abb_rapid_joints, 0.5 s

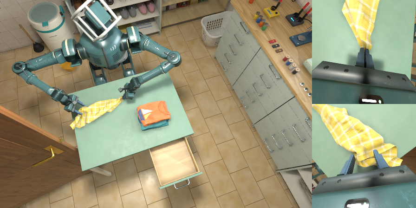R joints 98 84 -105 129 -84 59 -25, 366 -258 872, 19 40 -90, 91 -41 1, 55. L joints 97 43 -116 127 -92 41 -14, 330 46 829, -3 -50 -87, -100 7 -1, 2. Torso joints 317. Base. Camera 1015 108 2184, -39 10 -92, 26 97 0
T_ROB_R: MoveAbsJ [97.5,84.4,-104.9,128.8,-84.2,59.4,-24.6], vmax, fine, tool0;
T_ROB_R: g_MoveTo 54.9;
T_ROB_L: MoveAbsJ [97.0,43.3,-115.5,127.1,-91.7,41.0,-13.9], vmax, fine, tool0;
T_ROB_L: g_MoveTo 2.5;
Set_torso [316.7];
Set_base [0.0,0.0,0.0];

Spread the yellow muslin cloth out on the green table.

T_ROB_R: MoveAbsJ [98.0,83.4,-104.4,131.4,-87.2,63.7,-19.7], vmax, fine, tool0;
T_ROB_R: g_MoveTo 50.7;
T_ROB_L: g_MoveTo 5.1;
Set_base [0.1,0.1,0.0];
